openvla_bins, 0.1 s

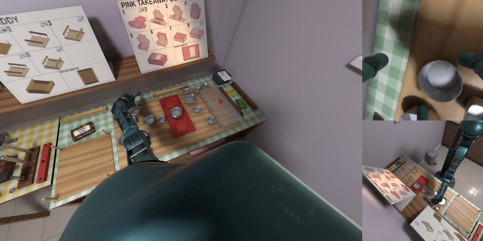R -349 -107 882, -4 11 99, 10 99 -11, 108, tips 0 -61 153, 54 31 153, -55 32 153. Base. Head -42 59. Camera 772, 0 -52 -85

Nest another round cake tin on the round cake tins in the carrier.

128 130 131 128 128 128 151 128 128 128 127 127 128 129 127 128 128 128 128 128 128
